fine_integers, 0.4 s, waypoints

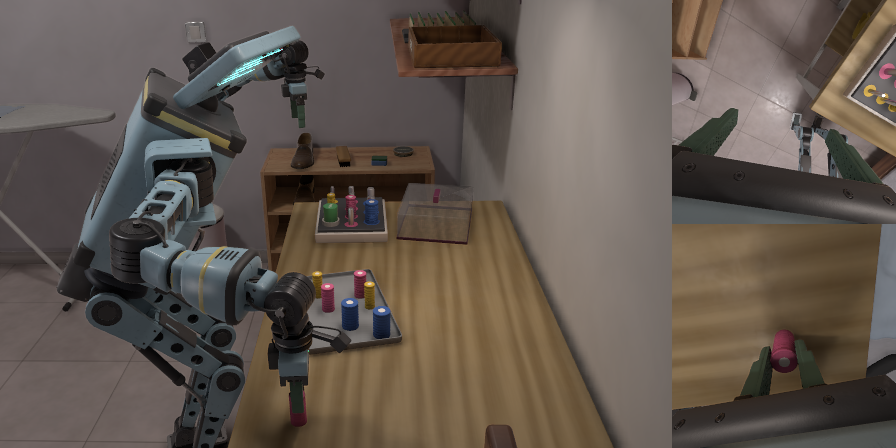R 212 -756 51, 1 0 -100, -23 -97 0, 29. L 437 345 245, 1 0 -100, 0 -100 0, 110. Base. Camera 78 -1683 828, 20 88 -42, 97 -24 -3
21218,-75561,5077,-31183,3583,-89,2850,43653,34483,24454,31367,-6,148,11000,0,0,0

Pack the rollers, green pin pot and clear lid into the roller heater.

21247,-75372,8750,-31188,3581,-90,19,43653,34482,24452,31368,-6,147,11000,0,0,0
